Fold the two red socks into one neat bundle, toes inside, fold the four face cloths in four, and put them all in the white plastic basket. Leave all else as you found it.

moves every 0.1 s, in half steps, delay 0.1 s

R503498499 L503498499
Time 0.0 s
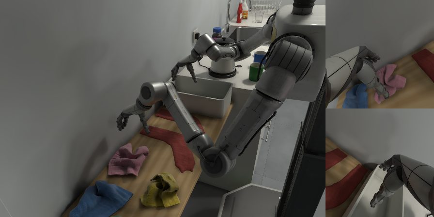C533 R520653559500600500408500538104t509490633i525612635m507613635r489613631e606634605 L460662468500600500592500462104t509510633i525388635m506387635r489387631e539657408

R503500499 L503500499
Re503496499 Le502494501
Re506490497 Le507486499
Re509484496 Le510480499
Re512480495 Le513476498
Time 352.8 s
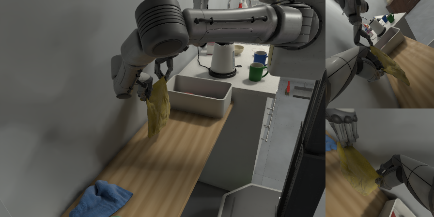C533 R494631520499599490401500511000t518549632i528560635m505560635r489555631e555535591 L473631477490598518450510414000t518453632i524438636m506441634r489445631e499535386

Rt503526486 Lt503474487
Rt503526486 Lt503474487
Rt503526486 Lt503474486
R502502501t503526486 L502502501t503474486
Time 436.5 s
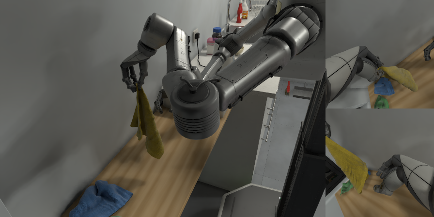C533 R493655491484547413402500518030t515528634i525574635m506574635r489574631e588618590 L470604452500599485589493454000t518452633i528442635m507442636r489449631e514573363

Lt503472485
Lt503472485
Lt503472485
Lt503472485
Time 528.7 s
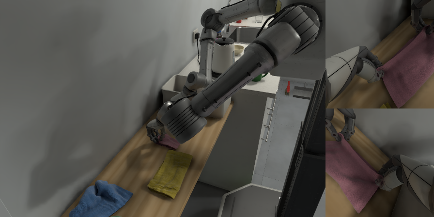C533 R509696535506599490402507516009t517540633i524565635m507566634r489567632e562585593 L484696489510599502576493435010t517461633i524435635m507434634r489434631e509603394

Rt498489502i502507501m500506501 Lt498510502i501493501m500495501r500494500
Rt499497500i501502500 Lt500503500i500498500r500496500
Rt500501500m500499500 Lt500499500i500501500m500501500
hold
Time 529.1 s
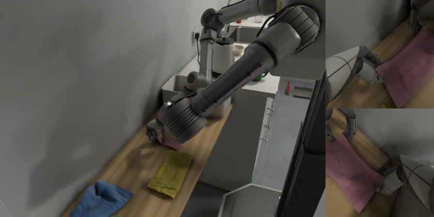C533 R509696535506599490402507516024t515530634i525571635m506571635r489571632e562585593 L484696489510599502576493435024t515470634i525429635m506429635r489429631e509603394

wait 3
R501498503 L502498501
R496498503 L498496504
R493496505 L492496507
R487496507 L486496508
R483494511e489488494 L484496509
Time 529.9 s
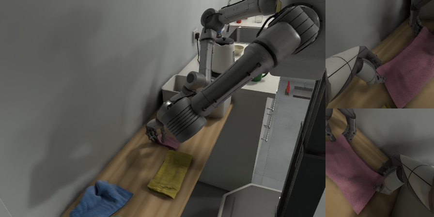C533 R507696535506599490402507516024t515530634i525571635m506571635r489571632e562584593 L483696490510599502576493435024t515470634i525429635m506429635r489429631e508602395

R480494512 L481494510
R477490513 L477488513
R477484513 L475484512
R479472514 L480474512e480476516
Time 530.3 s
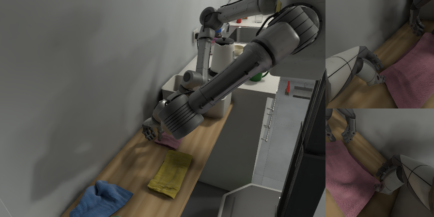C533 R502695538506599490402507516024t515530634i525571635m506571635r489571632e560582592 L478695492510599502576493435024t515470634i525429635m506429635r489429631e506600398

R482462513 L483462511
R486454508 L485452510
R488444505e488450505 L487444507
R494454503e487456499 L494454503
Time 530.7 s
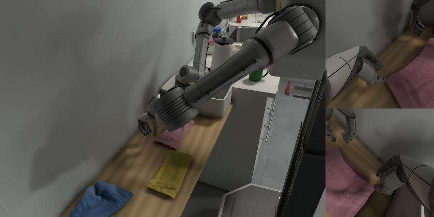C533 R498687540505599490402507516024t515530634i525571635m506571635r489571632e559573594 L474687494510599502576493435024t515470634i525429635m506429635r489429631e502593399

Re492478498 L499476502
hold
hold
R502498501 L501498498
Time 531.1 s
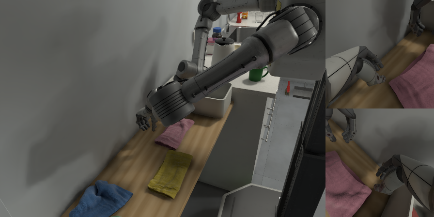C533 R498683540506599490402507516024t515530634i525571635m506571635r489571632e558570594 L473682495510599502576493435024t515470634i525429635m506429635r489429631e501591398

R502496496502496501500 L500494491
R502494492502492501500t500498500i500502501m500502500r500502500 L501488482
R503492486504488502500t500497500i500503501m500503500r500503500 L499482472501498503500
R503492481505486503500t500499500i500501500m500502500r500501500 L498478462
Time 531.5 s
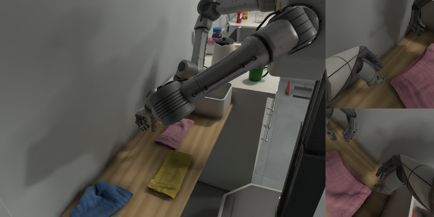C533 R497682540505599491401507513025t515530634i525571635m506571635r489572632e558570594 L473681493510599502576493436024t515470634i525429635m506429635r489429631e501590397

R504492477505482503500t499496500i500503500m500504500r500504500 L494476453501498503500
R502490476504480505500t500499500i499500500m500501500r500501500 L493472450501498503500t500501500i500498500m500498500r500498500e505472462
R504490477503480504500t499496500i500504500m500503500r500504500 L492472448500498504500t499503500i500496500m500496500r500496500e506468460
R504492480503480504500t500500499i500501500m500500499r500500499 L492474448500498504500
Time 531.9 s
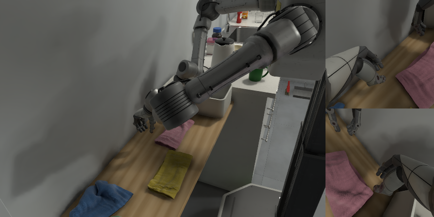C533 R497680535504600495400504499032t515527634i525574636m506575635r489575632e556569592 L471676483507600503577496437025t515470634i525429635m506429635r489428631e503584386

R504494480503478504500t499497500i500504500m500504500r500504500 L494476449501498503500
R504496480503478504500t500499500i500501500m500501500r500501500 L493476450501496503500
R504496480504478502500t499496500i500504500m500504500r500504500 L492476448501496503500
R504496480504478502500t500499500i500501500m500501500r500501500 L490478447498496504500
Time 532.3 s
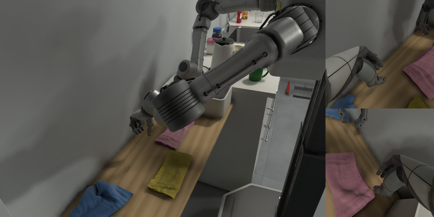C533 R498680530502600498401502484037t514524634i525577636m506577635r489578632e555568591 L469671472505600503579498439031t515473634i525426635m506426635r489425631e507580376

R504496480503480504500t499496500i500504500m500504500r500504500e493496492 L490480447498496504500
R506496481501480503500t500499500i500501500m500501500r500501500e493498492 L492482448
R507498483501478503500t499496500i500504500m500504500r500504500 L492482448501496503500
R507498483501478503500t500499500i500501500m500501500r500501500 L491482450
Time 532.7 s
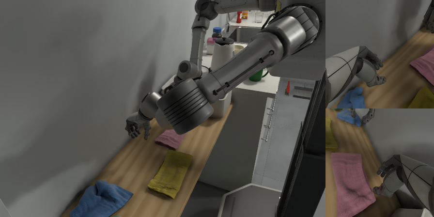C533 R498679526500600500405501469043t514522634i525580636m507580635r489581631e554568590 L466667461503600503580500440031t515473634i525426635m506426635r489425631e511575368

R509500484500476500500t499496500i500504500m500504500r500504500 L491484450499496502500e513476475
R507500483500476500500t500499500i500501500m500501500r500501500 L490486447499496502500e513472475
R508500482499474502500t499496500i500504500m500504500r500504500 L490486444499494502500
R511502481499474502500t500499500i500501500m500501500r500501500 L490486444499494502500
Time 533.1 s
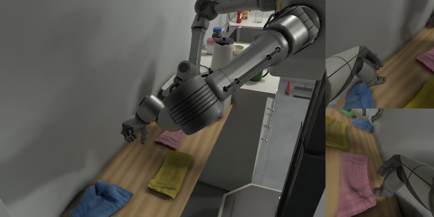C533 R499680523500600501411500455049t513519634i525583636m507583635r488584631e553568589 L464665451501600503582501443031t515473634i525425635m506426635r489425631e513570363

R511502483499474502500t499496500i500504500m500504500r500504500 L490484447499494502500
R511504483497474501500t500499500i500501500m500501500r500501500 L490484447499494502500
R511506483497474501500t499496500i500504500m500504500r500504500 L491486445499494502500
R509506484497474501500t500499500i500501500m500501500r500501500 L491488445499494502500
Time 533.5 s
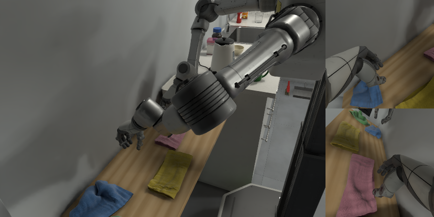C533 R501681518498600500423499437054t513516634i525586636m507587635r488587631e555572589 L460662438500600503585502447031t515473634i525425635m506426635r489425631e519565356

R509506484497474501500t499496500i500504500m500504500r500504500 L489488446499494502500
R510508485497476501500t500499500i500501500m500501500r500501500 L490488444499494502500
R510508485500478500500t499495500i500504500m500504500r500504500 L489488446499494502500
R509508487500480500500t500498500i500501500m500501500r500501500 L489490446499492502500
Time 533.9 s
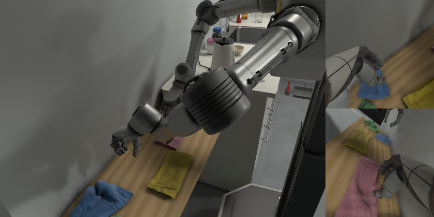C533 R502683515498600499435498424060t512513634i525589636m507589635r488590631e555575589 L457660426498600502587502450031t515473634i525425635m506426635r489425631e524561351

R508510489497480501500t499495500i500504500m500504500r500504500 L490492444499492502500
R508512493497482501500t499494500i500506500m500506500r500507500 L490494444499494502500
R507512495500486500500t499491499i500510499m500510500r500510500 L489494446499494502500e509488491
R506514494500488500500t498489499i500511499m500511500r500511500 L486494447500494500500e511486492
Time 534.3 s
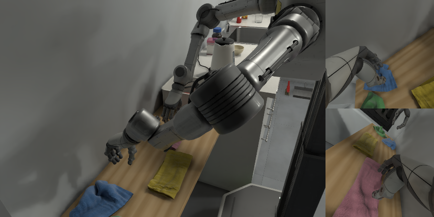C533 R503685512498600498447497415072t511507634i525595636m507595635r488596632e556579588 L454658414497600502589503455031t515473634i525425635m506426635r489425631e527558348

R505520496500490500500t498489499i500511500m500511500r500511500 L487496445500492500500e511490492
R505524496500492500500t498489500i500509501m500511500r500510500 L489496446500492500500e511494492
R504532497499494502500t499492499i499504501m500509500r500508500 L490498451499494502500e507498495
R504534500499496502500i500504499 L490498456499494502500e504498497
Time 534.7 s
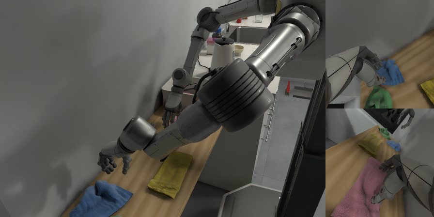C533 R504690511499600498453497412100t509493633i525609636m507609635r488610632e557585586 L451658403498600502591503459031t515473634i525425635m506426635r489425631e530556346

R504530500500496500500t500498500 L493498467
R503520499i500503499 L496498475500496500500
R502512501
L502498496
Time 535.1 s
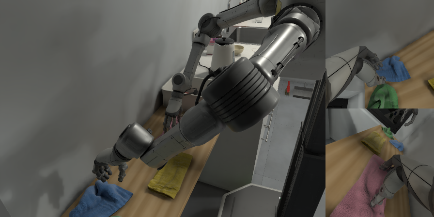C533 R504696511499600498455497411104t509490633i525609636m507613635r488613632e558590584 L449658396497600501593503462031t515473634i525425635m506426635r489425631e531555345

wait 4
L504496502
hold
hold
hold
R504502500
